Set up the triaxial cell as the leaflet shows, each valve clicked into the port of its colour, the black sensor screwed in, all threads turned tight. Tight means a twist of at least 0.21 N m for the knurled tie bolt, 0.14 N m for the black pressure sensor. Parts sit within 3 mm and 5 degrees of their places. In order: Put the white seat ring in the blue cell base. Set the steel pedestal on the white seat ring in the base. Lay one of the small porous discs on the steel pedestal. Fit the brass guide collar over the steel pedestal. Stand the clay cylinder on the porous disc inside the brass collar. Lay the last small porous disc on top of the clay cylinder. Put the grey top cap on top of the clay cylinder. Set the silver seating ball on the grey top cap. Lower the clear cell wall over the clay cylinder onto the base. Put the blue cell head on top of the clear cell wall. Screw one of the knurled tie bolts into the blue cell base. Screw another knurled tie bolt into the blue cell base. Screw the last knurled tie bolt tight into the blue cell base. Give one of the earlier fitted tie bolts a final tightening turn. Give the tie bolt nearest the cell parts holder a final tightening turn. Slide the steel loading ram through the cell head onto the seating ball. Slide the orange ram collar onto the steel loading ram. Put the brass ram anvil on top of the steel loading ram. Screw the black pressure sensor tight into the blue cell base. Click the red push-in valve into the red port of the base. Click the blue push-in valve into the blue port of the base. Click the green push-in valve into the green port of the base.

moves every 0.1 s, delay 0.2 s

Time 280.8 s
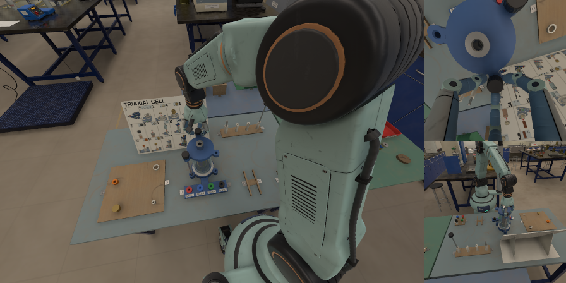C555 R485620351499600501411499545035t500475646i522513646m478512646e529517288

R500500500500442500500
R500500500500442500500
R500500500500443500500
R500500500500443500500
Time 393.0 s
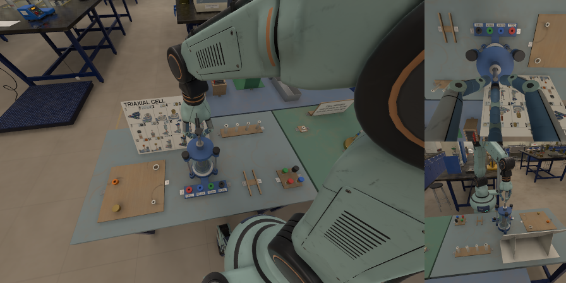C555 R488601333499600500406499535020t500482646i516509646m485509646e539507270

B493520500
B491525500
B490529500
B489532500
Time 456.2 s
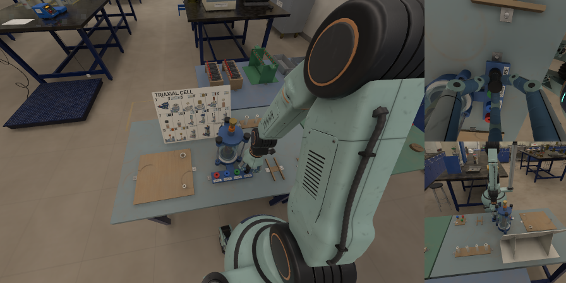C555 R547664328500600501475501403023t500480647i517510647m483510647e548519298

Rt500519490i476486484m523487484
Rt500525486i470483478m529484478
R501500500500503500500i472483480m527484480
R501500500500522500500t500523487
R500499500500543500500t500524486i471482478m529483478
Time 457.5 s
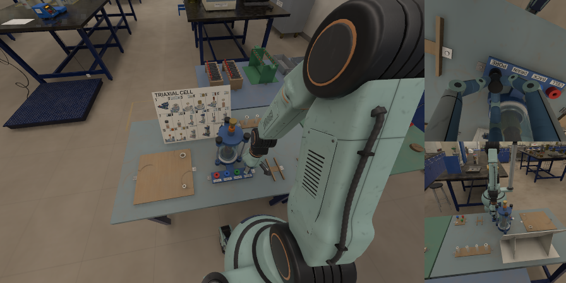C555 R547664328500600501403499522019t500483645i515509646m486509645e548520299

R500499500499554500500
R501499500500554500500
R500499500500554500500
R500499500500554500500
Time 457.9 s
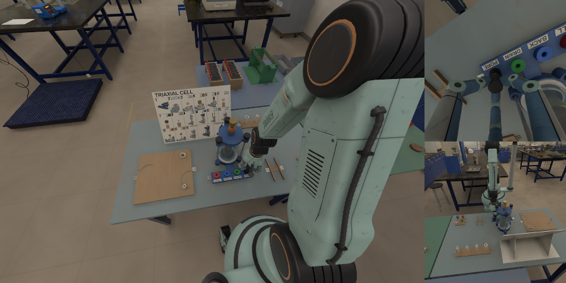C555 R547664328499600500450499586019t500483645i515509646m486509645e548520299

R501499500499555500500
R500499500499553500500
R500499500500553500500
R500499500500551500500
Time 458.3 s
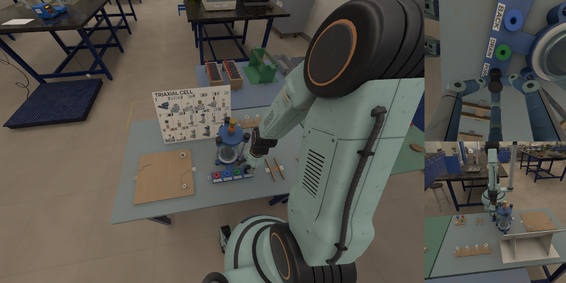C555 R547664328499600500527500596019t500483645i515509645m486509645e549520299

R500499500500532500500
hold
hold
R500499500500500500500
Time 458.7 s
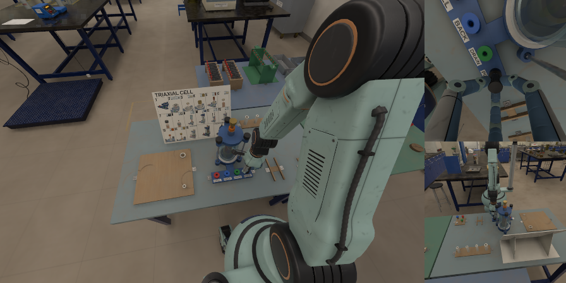C555 R547665328499600501569500572019t500483645i515509645m486509645e549520299

hold
hold
hold
Rm535478468
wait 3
R501498500500497500500t500516492i479487487m520487487
R500498500500490500500t500499500i499500500m501500500
R500499500500472500500t500498500i502501500m499501500
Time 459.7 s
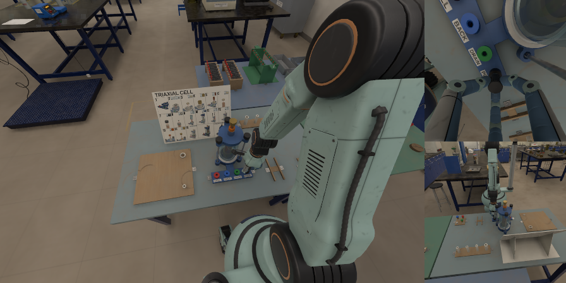C555 R547664328499600501568500573019t500482645i515509646m486508645e549520298

R500499500500454499500t500497500i503501500m498502500
R500500500500445499500
R500500500500443500500
R500500500500443500500t500501500
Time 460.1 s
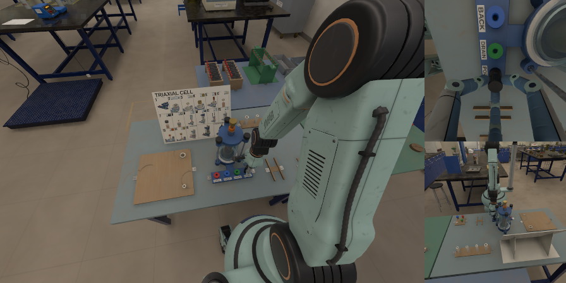C555 R547664328500600501515499599026t500479646i518511646m483510646e548520298

R500500500500444500500
R500500500500443500500
R500500500500443500500
R500500500500444500500
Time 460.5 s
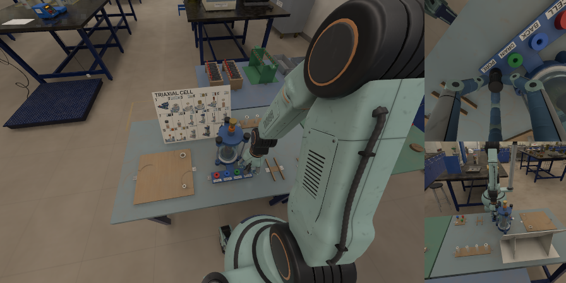C555 R547664328500600501435499576026t500479646i519511646m483511646e548520298

R500500500500447500500
R500500500500467500500
hold
hold
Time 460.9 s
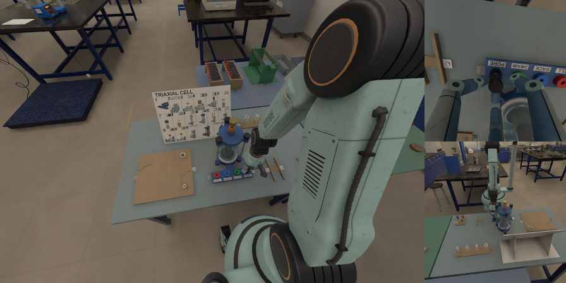C555 R547664328500600501401500516026t500480646i519511646m483511646e548520298

R500500500500500500500
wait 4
R500501499
hold
R500501500
hold
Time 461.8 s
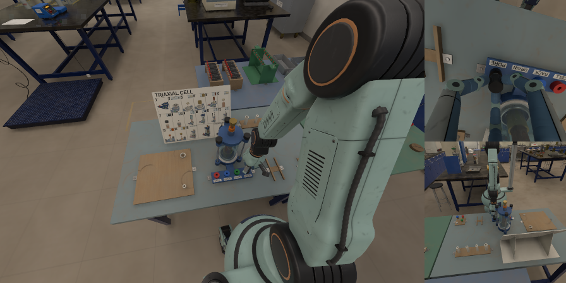C555 R547664328500600501401500514026t500480646i519511646m482511646e548520298

Rm501500499
hold
Rt500503501i497498501m500499501
Rm498500501
Rt500503501i496498500
Rt500504498i493496496m506496497
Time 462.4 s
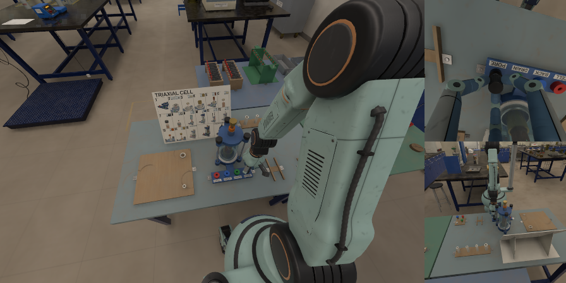C555 R547665328500600501401500515024t500481647i518510647m482511647e548520299

Rt500513493i483490490m517490491
Rt500519489i476486483m524486485
R500499500500508500500t500521488i473484481m526485483
R500499500500523500500t500522487i471484479m527485481
R500499500500533500500m527485482
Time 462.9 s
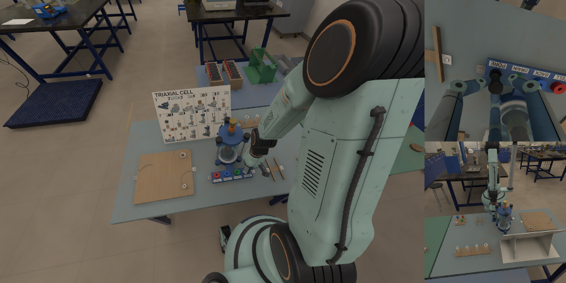C555 R547665328500600501401500516020t500483646i516509646m484509645e548520299

R500499500500535500500
R500499500500535500500
R500499501500533500500
R500499501500532500500
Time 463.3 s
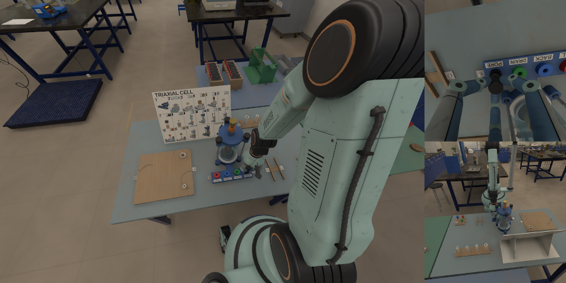C555 R547665328500600501419499559019t500484645i516509646m484509645e548520299

R500499501500531500500t500523486i469483477m528484480
R500499501500531500500t500526484i466482473m531482476
R500499501500531500500t500529481i463480469m534480472
R500499501500531500500t500530480i462480467m535479470
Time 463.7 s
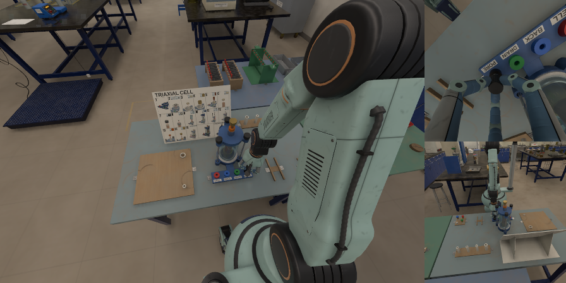C555 R547665328500600501456499590019t500484645i516508646m485509645e548520299

R500499501500531500500
R500498501500531500500i460482467m533478471
R500498501500531500500
R500499501500527500500i458485466m530474471
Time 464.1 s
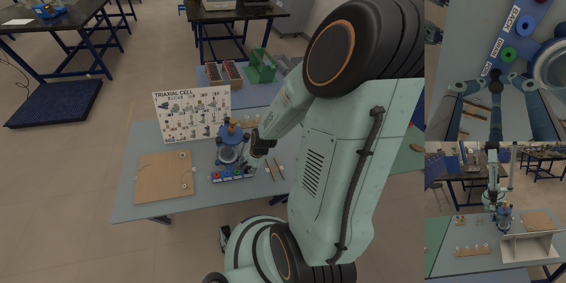C555 R547665328500600500501500600019t500484645i518505646m488511645e548520299

R500500500500491500500i457487466m527472472
Rt501530480i456489467
hold
R500500500
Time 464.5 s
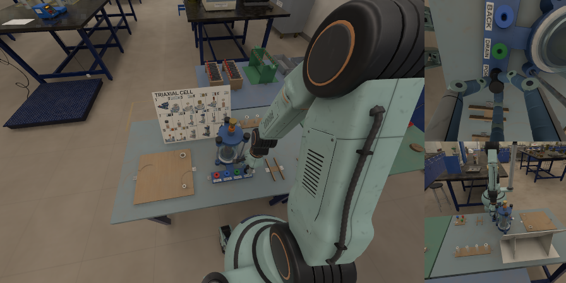C555 R547665328499600500512500599019t500484645i519504646m488512645e548520299

Rt501530479i457487466m529472471
R500500500500502500500
R500500500500507500500t501530480i457488466m528471471
R501500500500511500500t501530480m528470471
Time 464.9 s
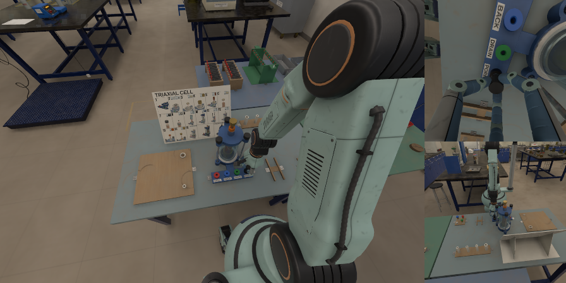C555 R547665328499600500511500599019t500484645i518505646m488512645e548520299

R500500500500513500500t501530480i456489466
R500500500500512500500t501530480m527469471
R501500500500507500500t501530480
Rt502530480i456489466
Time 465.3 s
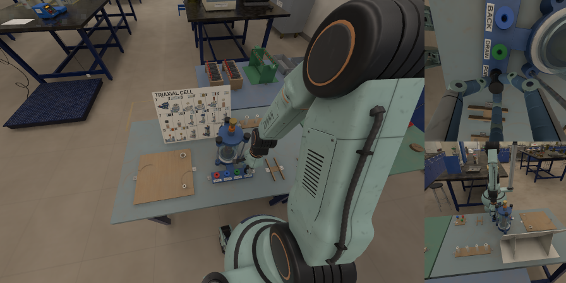C555 R547665328499600500528500596019t500484645i518505646m488512645e548520299

Rt502530480i456490466m527468471
Rt502530480i455490466
Rt501519489i468490480m520479483
Rt500503498i494498498m504496498
Rt500498500i501501500m499501500
R500500500t500497500i502503500m497502500
R500500500t500494500i504505500m493502500
Rt500492501i504507500m491501501
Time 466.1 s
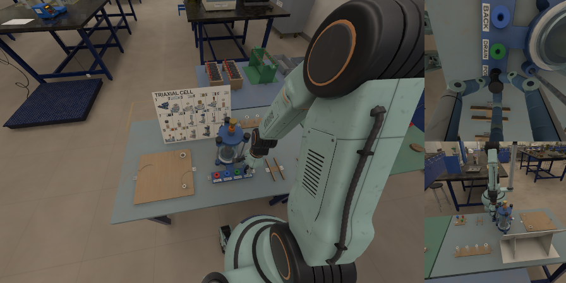C555 R547665328499600500529500596024t500481646i521505646m487513645e549520299

Rt500494501i503506500m493500501
Ri501504500
hold
hold
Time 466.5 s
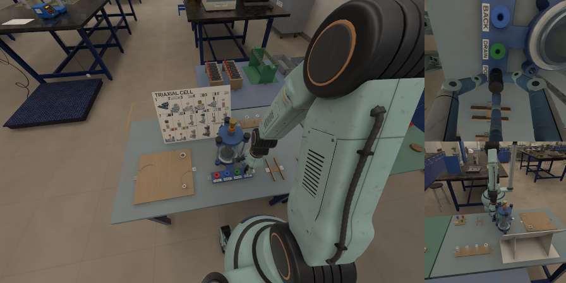C555 R547665328499600500530500595037t500474646i524512646m478514646e549520299

R500497500
R500489500
R502481500
R507476500500499500500
R517477500500496500500m499500500
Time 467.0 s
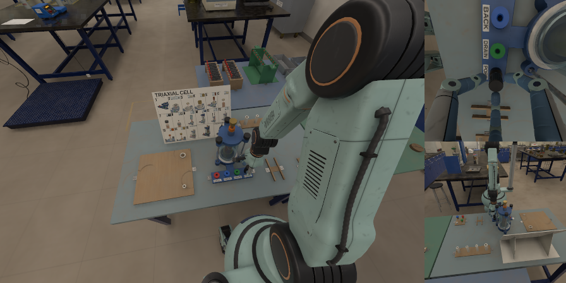C555 R547662328499600500530500596038t500473646i524513646m478514646e549517294

R533484501500493500500
R545492502500490500500
R551498502500489499500
R551502501500489499500
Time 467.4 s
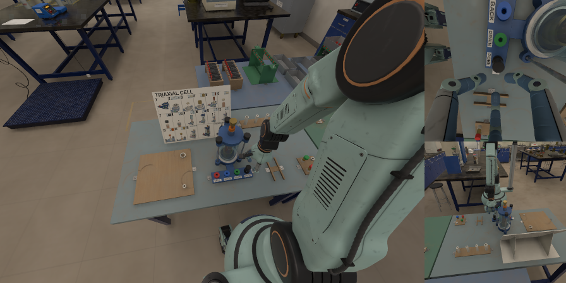C555 R558653328499600501522499598038t500473646i524513646m477514646e555513288

R552504501500489499500
R552505502500489499500
R552505502500488499500
R552505502500488499500
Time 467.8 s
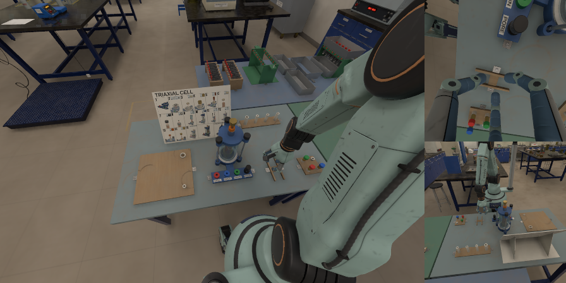C555 R580654328499600501505499600038t500473646i524513646m477514646e565515290

R551505501500489499500
R551505501500489499500
R552505502500489499500
R552506502500489499500
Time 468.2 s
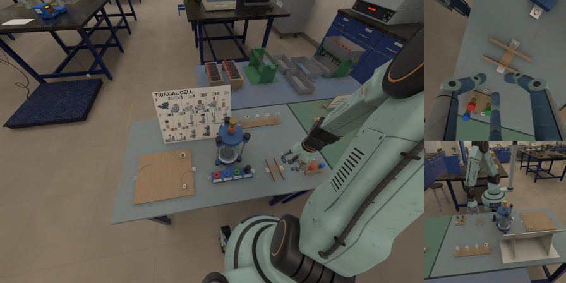C555 R603656329499600501488499599038t500473646i524513646m477514646e577520293

R548507501500490499500
R541507501501491499500
R528507501501494499500
R516506501500496499500
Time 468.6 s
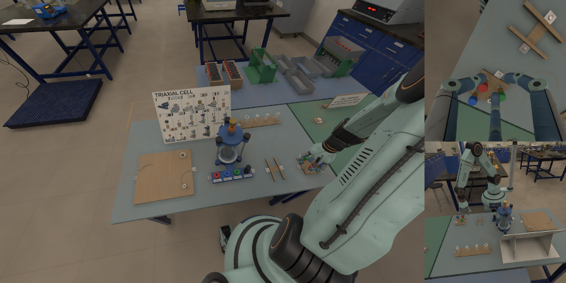C555 R624658330499600501472499596038t500473646i524513646m477514646e589526295

hold
R502501500
R500500500
hold
